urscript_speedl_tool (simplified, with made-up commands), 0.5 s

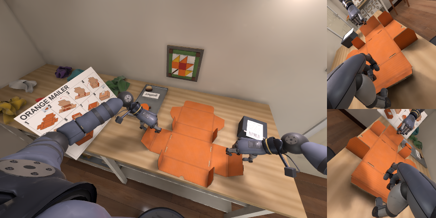R 337 602 254, -7 100 3, -94 -8 34, 30, tips 16 16 107, 16 78 108, 6 44 74, -10 40 66, -22 39 60. L -67 601 398, 7 100 -2, -94 7 32, 29, tips 16 -17 107, 16 -78 107, 6 -43 75, -10 -40 66, -22 -39 60. Base. Camera 663, 0 73 68, 100 0 0

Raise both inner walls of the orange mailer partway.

right: speedl(in_tool([-0.001, 0.041, 0.011, -0.56, -0.01, 0.01]), a=5)
right: rq_move(178)
right: set_thumb([0.001, -0.003, 0.001])
right: set_index([0.000, 0.000, 0.000])
right: set_middle([0.000, 0.000, 0.000])
right: set_ring([0.000, 0.000, 0.000])
right: set_little([0.000, 0.000, 0.000])
left: speedl(in_tool([0.002, -0.039, 0.012, 0.57, 0.01, 0.01]), a=5)
left: rq_move(179)
left: set_thumb([0.000, 0.005, 0.002])
left: set_index([0.000, 0.000, 0.000])
left: set_middle([0.000, 0.000, 0.000])
left: set_ring([0.000, 0.000, 0.000])
left: set_little([0.000, 0.000, 0.000])
set_base([0.000, 0.000, 0.000])
